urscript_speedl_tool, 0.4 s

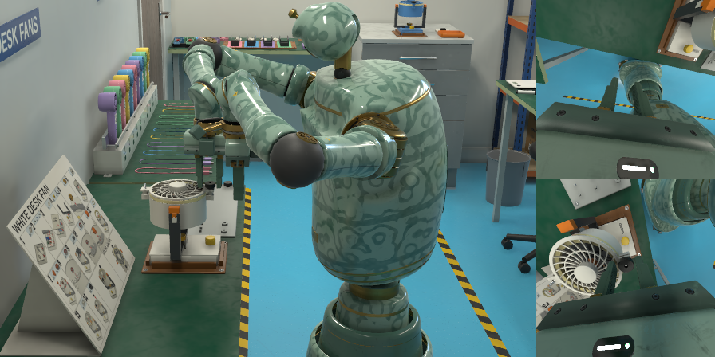R -129 617 1709, 0 100 0, 100 0 -7, 33. L -54 565 1513, 1 100 1, 1 -1 100, 26. Base. Camera 807, 0 33 94, 100 -1 0

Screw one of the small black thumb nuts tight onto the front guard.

speedl(in_tool([0.000, 0.001, 0.000, 0.01, 0.00, -2.08]), a=5) # right
rq_move(179) # right
speedl(in_tool([0.000, 0.000, 0.000, 0.00, 0.00, 0.00]), a=5) # left
rq_move(194) # left
set_base([0.000, 0.000, 0.000])
